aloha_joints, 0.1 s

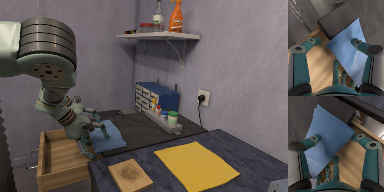R joints 98 16 -131 116 -162 77 99, 531 -78 144, 59 0 -81, -81 0 -59, 85, tips 0 -51 146, 44 25 147, -44 25 146. L joints 98 16 -130 115 -162 79 97, 534 78 145, 59 2 -81, 81 -1 59, 86, tips 0 51 147, 44 -25 146, -44 -25 147. Torso joints 254. Base. Camera 405 -667 529, 46 84 -28, 88 -47 7
[1.708, 0.276, -2.265, 2.003, -2.821, 1.381, 1.700, 0.60, 0.000, 0.051, 0.147, 0.044, -0.025, 0.146, -0.044, -0.025, 0.147, 1.716, 0.283, -2.279, 2.017, -2.826, 1.350, 1.736, 0.60, 0.000, -0.051, 0.146, 0.044, 0.025, 0.147, -0.044, 0.025, 0.146, 0.254, 0.000, 0.000, 0.000]

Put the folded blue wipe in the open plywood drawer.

[1.718, 0.278, -2.263, 1.953, -2.776, 1.329, 1.674, 0.60, 0.000, 0.051, 0.146, 0.044, -0.026, 0.146, -0.044, -0.025, 0.147, 1.718, 0.287, -2.267, 1.965, -2.784, 1.307, 1.698, 0.60, 0.000, -0.051, 0.146, 0.044, 0.026, 0.147, -0.044, 0.025, 0.146, 0.251, 0.000, 0.000, 0.000]
